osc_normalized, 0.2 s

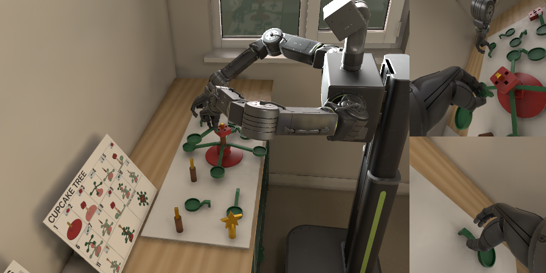R 652 -229 71, 0 0 -100, 100 1 0, 36, tips 13 15 104, 20 64 105, 6 63 105, -8 34 55, -18 33 50. L 532 49 196, 3 4 -100, -66 75 1, 7, tips 12 -27 104, 21 -46 106, 6 -47 106, -8 -35 47, -18 -35 43. Base. Camera 249 1221 991, 22 -79 -57, -97 -21 -8

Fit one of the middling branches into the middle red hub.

[0.000, -0.003, 0.000, 0.000, 0.000, 0.000, 0.12, 0.000, 0.000, 0.000, 0.000, 0.000, 0.000, 0.000, 0.000, 0.000, 0.000, 0.000, 0.000, 0.000, 0.000, 0.000, -0.012, -0.096, 0.009, 0.001, 0.000, 0.039, 1.00, 0.000, 0.000, 0.000, 0.000, 0.000, 0.000, 0.000, 0.000, 0.000, 0.000, 0.000, 0.000, 0.000, 0.000, 0.000, 0.000, 0.000, 0.000]
